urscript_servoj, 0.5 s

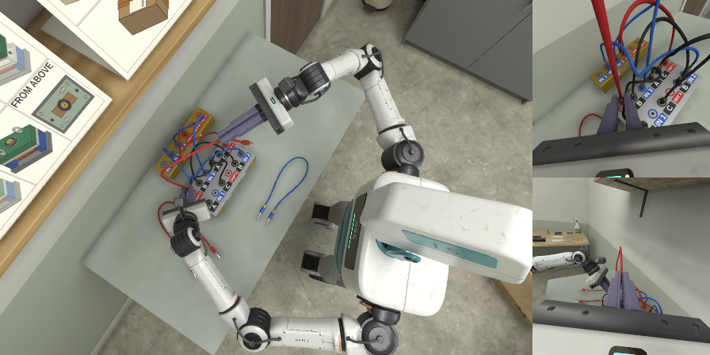R joints 94 61 -56 114 -91 51 17, 540 -136 407, 71 65 -27, 68 -74 0, 5. L joints 81 17 -63 64 -97 65 -17, 672 -12 144, 37 -58 -72, -84 -54 0, 13. Torso joints 324. Base. Camera 371 91 1085, 6 -22 -97, -97 -24 0
servoj([1.6404, 1.0728, -0.9794, 1.9857, -1.5860, 0.8914, 0.3014]) # right
rq_move(246) # right
servoj([1.4102, 0.3053, -1.1036, 1.1218, -1.6925, 1.1349, -0.2907]) # left
rq_move(228) # left
set_torso([0.324])
set_base([0.000, 0.000, 0.0000])

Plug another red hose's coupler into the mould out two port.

rq_move(254) # right
servoj([1.3738, 0.3038, -1.1143, 1.1141, -1.7023, 1.0997, -0.3099]) # left
rq_move(255) # left
set_base([0.000, 0.000, -0.0003])
